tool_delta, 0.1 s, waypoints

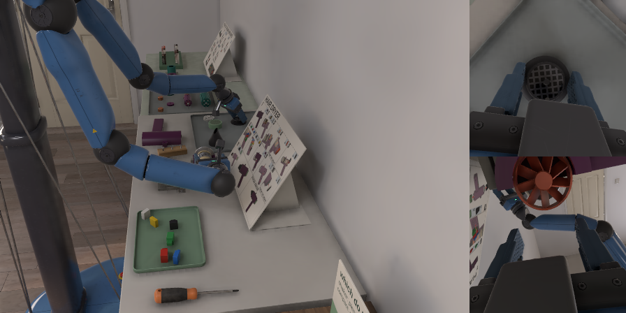R -83 687 1217, -24 16 96, -97 -1 -24, 69. L 24 770 1735, 43 83 36, 65 0 -76, 57. Base. Camera 802, 0 49 87, 100 -1 0

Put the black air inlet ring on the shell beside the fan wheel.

R500500500500500500500 L500500500499500498454
